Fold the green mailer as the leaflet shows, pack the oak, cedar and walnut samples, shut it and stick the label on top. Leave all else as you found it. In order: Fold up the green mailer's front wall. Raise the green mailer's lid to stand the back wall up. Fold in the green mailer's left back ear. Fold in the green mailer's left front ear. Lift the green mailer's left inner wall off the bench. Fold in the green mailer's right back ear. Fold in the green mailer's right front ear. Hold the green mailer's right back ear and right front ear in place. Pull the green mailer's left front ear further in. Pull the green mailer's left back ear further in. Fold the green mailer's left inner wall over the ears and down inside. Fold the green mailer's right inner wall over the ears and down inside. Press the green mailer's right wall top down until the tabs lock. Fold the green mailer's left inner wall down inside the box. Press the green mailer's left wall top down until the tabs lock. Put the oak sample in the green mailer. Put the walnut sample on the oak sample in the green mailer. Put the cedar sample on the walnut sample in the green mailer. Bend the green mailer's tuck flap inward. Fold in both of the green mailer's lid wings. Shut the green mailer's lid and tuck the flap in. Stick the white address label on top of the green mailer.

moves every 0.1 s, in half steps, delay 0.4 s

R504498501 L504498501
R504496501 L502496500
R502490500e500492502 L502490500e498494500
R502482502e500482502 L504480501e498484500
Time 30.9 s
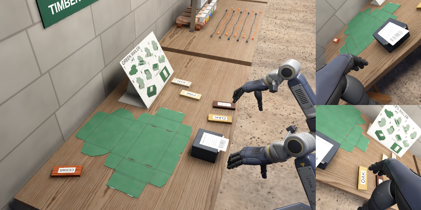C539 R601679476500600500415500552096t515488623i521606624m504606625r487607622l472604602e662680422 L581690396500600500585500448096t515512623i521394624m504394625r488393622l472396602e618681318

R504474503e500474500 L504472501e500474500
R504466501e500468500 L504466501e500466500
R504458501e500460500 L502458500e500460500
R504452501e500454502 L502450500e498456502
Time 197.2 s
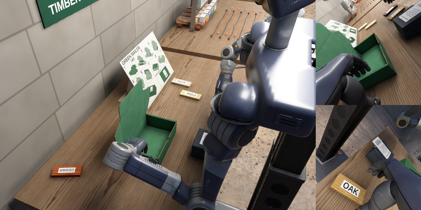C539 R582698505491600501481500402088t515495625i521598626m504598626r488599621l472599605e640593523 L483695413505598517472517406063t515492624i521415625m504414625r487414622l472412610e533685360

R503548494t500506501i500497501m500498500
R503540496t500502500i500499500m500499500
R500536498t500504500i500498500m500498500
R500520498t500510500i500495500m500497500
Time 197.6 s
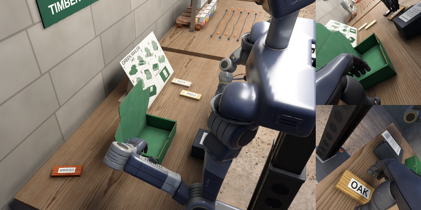C539 R582715502491600501481499402078t515500625i521593626m504593625r488593621l472595607e637605528 L483695413505598517472517406063t515492624i521415625m504414625r487414622l472412610e533685360

Rt500499499i500500499m500501500
R502506500t500501500i500499500m499500500
Rt500506500i500496500m500499500
Rt500508501i500495501m500495500r500492500l500493502
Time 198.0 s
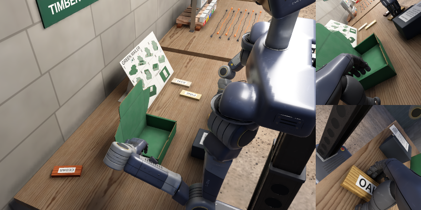C539 R582723502491600501481499402074t515502625i521591626m504591625r488592621l472594608e635613530 L483695413505598517472517406063t515492624i521415625m504414625r487414622l472412610e533685360

Rt501512500i500492500m500494500
Rt501514500i500491500l500494501
Rt501514500i500491500m500497500r500497500
Rt501514499i500491500m500496499r500496500l500496500
Rt501514499i500491500m500495500r500495500l500496500
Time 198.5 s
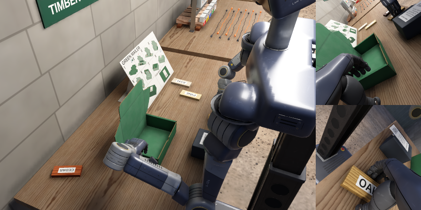C539 R582723502492600501481500402072t515503625i521591625m504589625r488591621l472592608e635613530 L483695413505598517472517406063t515492624i521415625m504414625r487414622l472412610e533685360

Rt501513499i500490500m500495500r500495500l500495500
Rt501512499i500488500m500494500r500494500l500494500
Rt501511498i500488499m500494499r500493500l500494500
Rt501511498m500494499r500498500l500495500
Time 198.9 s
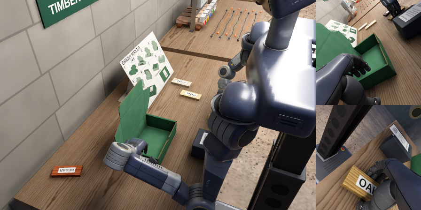C539 R582723502492600501481500402059t514511625i521586625m504584625r488583621l472585609e635612530 L483695413505598517472517406063t515492624i521415625m504414625r487414622l472412610e533685360

Rt501512498m500493499r500498500l500497500
hold
hold
R503466507l500498500e509476491
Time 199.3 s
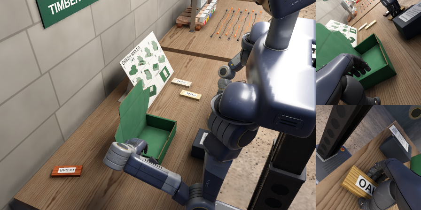C539 R582723502492600501481499402046t515518624i520580625m504579625r488578622l472577609e635613530 L483695412505598517472517406063t515492624i521415625m504414625r487414622l472412610e533685360

R504428511e519444483
R503406509t500514498e520426477
R499404504
R483412493
R458428481500502500500e493462495
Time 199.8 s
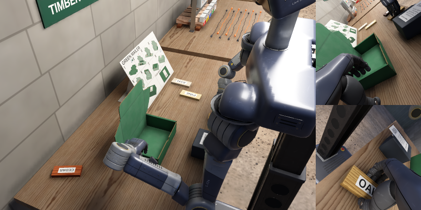C539 R582721503492600501481500402045t515517624i520578625m503577625r488578622l472574609e636611530 L483695413505598517472517406063t515492624i521415625m504414625r487414622l472412610e533685360

R428456467500504500500
R406482453500506500500e442516546
R395496445500506500500e416528558
R393498445500506502500t499514498r500498499e396524555
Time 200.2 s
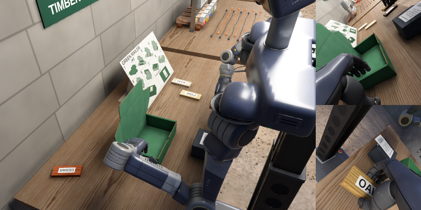C539 R581701504491600502481500402045t515517624i520578625m503577625r488578622l472573609e639595525 L484695413505598517472517406063t515492624i521415625m504414625r487414622l472412610e533685360

R393498443500508502500
R395500443500508502500
R395500443500506502500
R393498445500506502500
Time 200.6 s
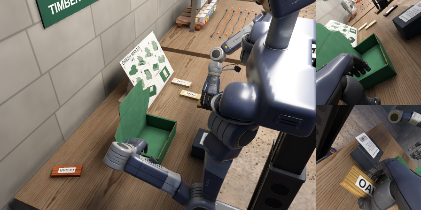C539 R562695495492600502478500403045t515517624i520578625m503577625r488578622l472573609e627596533 L483695413505598517472517406063t515492624i521415625m504414625r487414622l472412610e533685360

R393498445500508502500
R393500445500508502500
R393500445500508502500
R395498445502506502500t498514498m501494499
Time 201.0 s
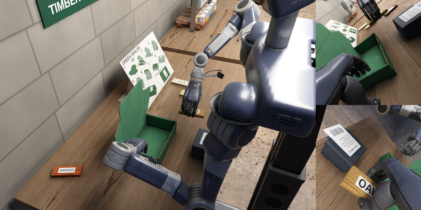C539 R539695483492600502473500404045t515517624i520578625m503577625r487577621l472573609e599598541 L483695413505598517472517406063t515492624i521415625m504414625r487414622l472412610e533685360

R395500447502506502500e399512458
R400506450500506502500
R429534463500506500500
R461562480
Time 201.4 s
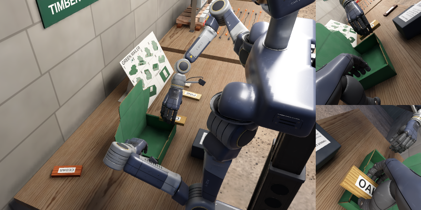C539 R515695471492600502468499405045t515517624i520578625m503577625r487577621l472573609e570598538 L483695413505598517472517406063t515492624i521415625m504414625r487414622l472412610e533685360

R485576492
R500576500
R504570501
R504562501500500502500
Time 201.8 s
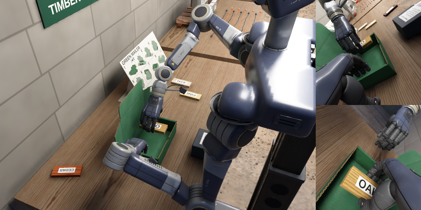C539 R496697461492600503464500407045t514517624i521578625m504578625r487578621l472573609e550602528 L483695412505598517472517406063t515492624i521415625m504414625r487414622l472412610e533685360

R502546500
R502528500
R502512500
hold
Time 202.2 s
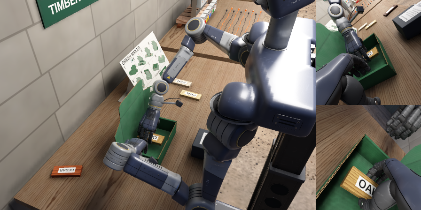C539 R493715459493600503463500407045t514517624i521578625m504578625r487578621l472573609e546615526 L483695412505598517472517406063t515492624i521415625m504414625r487414622l472412610e533685360

Rt501514498i500494500r501499500
hold
Rt501511498i500496500m500496499r500499500
Rt500504500i500499500m500498500
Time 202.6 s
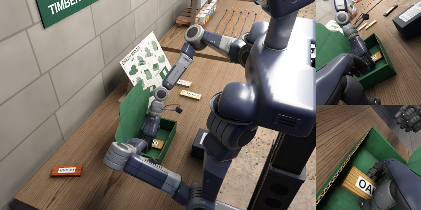C539 R492722459492600503463500407045t514517624i521577625m504577625r487578621l472573609e546622525 L483695412505598517472517406063t515492624i521415625m504414625r487414622l472412610e533685360

Rt499499500i500501500m500501500r499501500l500501500
Rt499498500i500502500m500502500r500502500l500503500
Rt500497500i500504500m500504500r500504500l500504500
Rt500496500i500505500m500504500r500505500l500505500
Rt501488500i500514500m500511500r500512500l501514500
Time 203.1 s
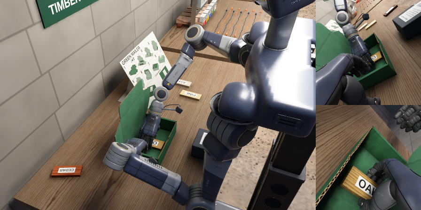C539 R493722460492600503463500407046t514516624i521578625m504578625r488578621l472573609e546622525 L483695412505598517472517406063t515492624i521415625m504414625r487414622l472412610e533685360

Rt501482500i500521500m500518500r500515500l501519497
Ri501524498m500514500r500513500l501515496
Ri500510499r500508500l500509496
Ri500498500m500502500
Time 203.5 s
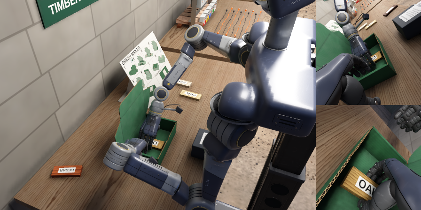C539 R493722460492600503463500407055t514512625i521582625m504582625r487583621l472578610e546622525 L483695412505598517472517406063t515492624i521415625m504414625r487414622l472412610e533685360

Ri500494501l499505498
R502492500i500496501
R502458500
R502422500i500499500
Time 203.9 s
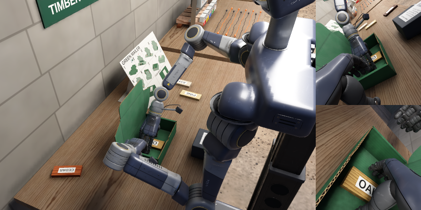C539 R493722459492600503463500407090t515495624i521604625m504598625r487598622l473594607e546622525 L483695412505598517472517406063t515492624i521415625m504414625r487414622l472412610e533685360

R502406500
R506408501e519432511
R526420516
R549440534500498500500
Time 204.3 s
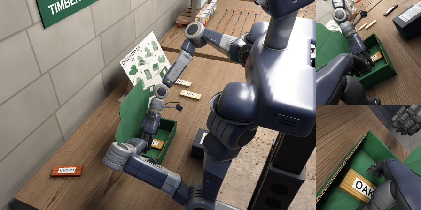C539 R493716460492600503463500407088t515495624i521599626m504598626r487599622l472599605e546619526 L483695413505598517472517406063t515492624i521415625m504414625r487414622l472412610e533685360

R575468554500496500500
R593492567500494500500
R599502570
R599504568498496498500
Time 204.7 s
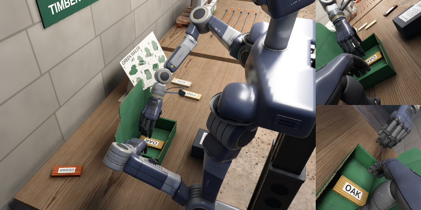C539 R496698462491600503463500407088t515495624i521598625m504598626r487599622l472599605e550603529 L483695412505598517472518406063t515492624i521415625m504414625r487414622l472412610e533686360

R597504568500494498500
R597502570500494500500e633512516
R599502570500496500500e635510503
R599504568500496498500e625508489
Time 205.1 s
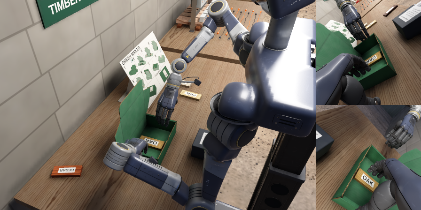C539 R515696476491600503466499406088t515495624i521598625m504598626r487599622l472599605e572599538 L483695413505598517472517406063t515492624i521415625m504414625r487414622l472412610e533686360

R599504570500496498500
R597502570500494498500
R597502570
R598504572502496498500
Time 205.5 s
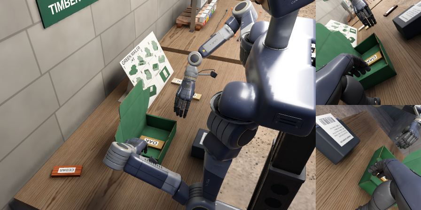C539 R537696491491600502470499405088t515495624i521598625m504598626r487599622l472599605e600602542 L483695413505598517472517406063t515492624i521415625m504414625r487414622l472412610e533685360

R598504572502494498500
R599502570
R597502570500496498500
R597504570500496498500
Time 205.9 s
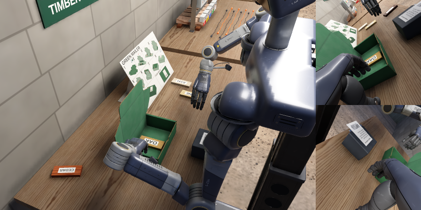C539 R558697507491600501473499404088t515495624i521598625m504598626r487599622l472599605e625601535 L483695413505598517472517406063t515492624i521415625m504414625r487414622l472412610e533685360

R597504570500494498500
R591502565
R557500539
R520500513
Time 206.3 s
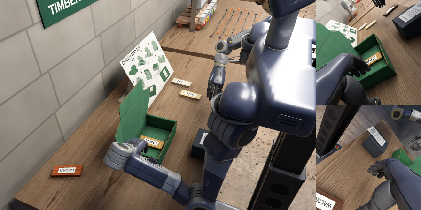C539 R579698522491600501477499403088t515495624i521598625m504598626r487599622l472599605e639599526 L483695413505598517472517406063t515492624i521415625m504414625r487414622l472412610e533685360

hold
R498498498502498500500
hold
R500498498500500500500
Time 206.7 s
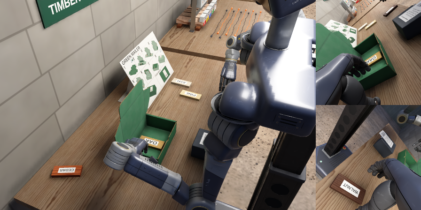C539 R594698533491600501479499402088t515495624i521598625m504598626r487599622l472599605e645600521 L483695413505598517472517406063t515492624i521415625m504414625r487414622l472412610e533685360

hold
R501506496t500504500i500496500m500497500r500496500l500497502
R500532490t500505500i500495500m500496500r500495500l500496502
R500560486m500496500r500495500
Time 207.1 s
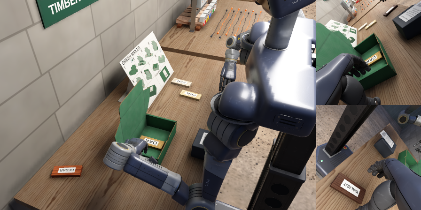C539 R594698533491600501480500402088t515495624i521598625m504598626r487599622l472599605e645600521 L483695413505598517472517406063t515492624i521415625m504414625r487414622l472412610e533685360

R500572486i501500500m500501500r500497500l500498501
R500572486t500504500i500498500m500499499r500498500
R502562490t500502500m500497500
R501550494t500504500m500498500
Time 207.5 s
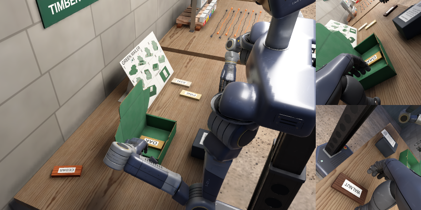C539 R594703532491600501479499402080t515499625i521594625m504595626r487595622l472596607e644601522 L483695413505598517472517406063t515492624i521415625m504414625r487414622l472412610e533685360

R501540496t500499500m500498500
R501534496t500499500
R500520498
R500506498
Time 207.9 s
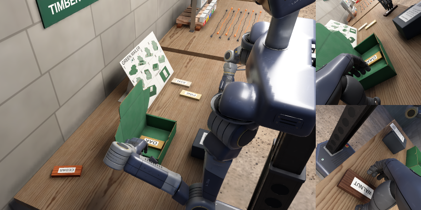C539 R594717530491600501479499402076t515502625i521592625m504594625r488593622l472594607e643612525 L483695413505598517472517406063t515492624i521415625m504414625r487414622l472412610e533685360

R500506500500498500500
R500506500t500501500
Rt500504500i501496500m500496500r500496500l500496501
Rt500512500i501488500m500488500r500488500l500489502
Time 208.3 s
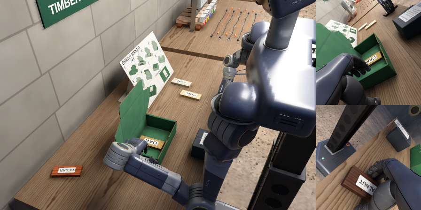C539 R594723530491600501479499402075t515501624i521592625m504592625r488592622l472594607e641617526 L483695412505598517472517406063t515492624i521415625m504414625r487414622l472412610e533685360

Rm500488500r500488500l500489501
Rt500513500i500487500m500488500r500488500l500487500
Rt500512500i500487500m500489500r500489500l500490500
Rt500512500i500487500m500495500r500495500l500495500
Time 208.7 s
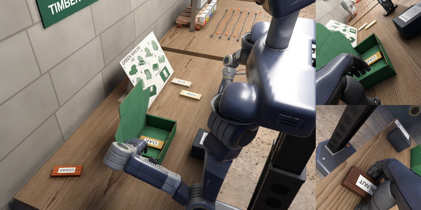C539 R594723530492600501480499402074t515501624i521592625m504590625r488590622l472591608e641617526 L483695413505598517472517406063t515492624i521415625m504414625r487414622l472412610e533685360

Rt501512500i500488500m500495500r500495500l500497500
Rt501501500i500499500m500499500r500499500l500499500
Rt501505500i500500499m500497499
Rt501511499i500498500m500496499r500498499
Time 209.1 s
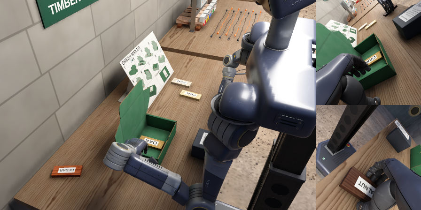C539 R594723530491600501480499402053t514510624i521583625m504574625r488574622l472576609e641617526 L483695412505598517472517406063t515492624i521415625m504414625r487414622l472412610e533685360

R502508500t501514499i500495500m500495499
hold
Rt501515498i500492499m500492498l500498500
Rt501516498l500497500
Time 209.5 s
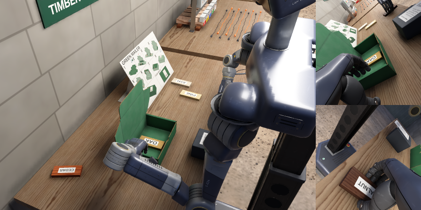C539 R594723530491600501480499402049t514512624i521579625m504574626r487573622l472574609e641617526 L483695412505598517472517406063t515492624i521415625m504414625r487414622l472412610e533685360

Rm501491498
hold
hold
hold
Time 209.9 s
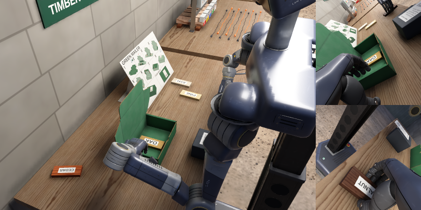C539 R594723530491600501480499402047t515514624i521578625m504574625r487573621l472574609e641617526 L483695412505598517472517406063t515492624i521415625m504414625r487414622l472412610e533685360

R503466505e511480492
R503426509
R503404509
R500402502t498516498i500497500m500491498l500499500
R479412489500502500500
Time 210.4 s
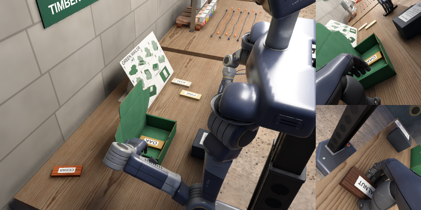C539 R594723530491600502480500402045t515514624i521576625m504574626r487573621l472571609e641617526 L483695412505598517472517406063t515492624i521415625m504414625r487414622l472412610e533685360

R456428471
R429458451500504500500
R411484434500506500500
R402498426
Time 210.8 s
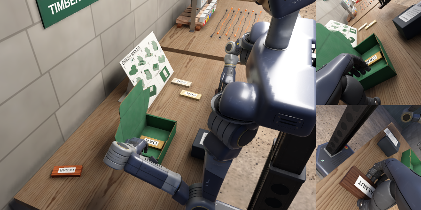C539 R593703532491600501480500402045t515514624i521576625m504574626r487573621l472571609e644604523 L483695413505598517472517406063t515492624i521415625m504414625r487414622l472412610e533685360

R402500426500504502500
R402498426500506502500
R402498424500506502500
R400500424500506502500
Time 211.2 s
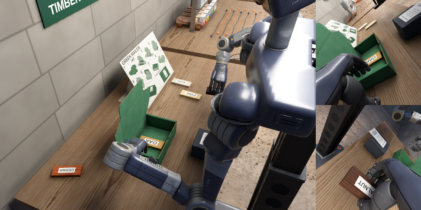C539 R577695521492600502477500403045t515514624i521576625m504574626r487573621l472570609e640597524 L483695413505598517472517406063t515492624i521415625m504414625r487414622l472412610e533685360

R400500426e403516542
R400498426500504500500e387516535
R402498426500506502500e381504526
R402498426500506502500e369500512
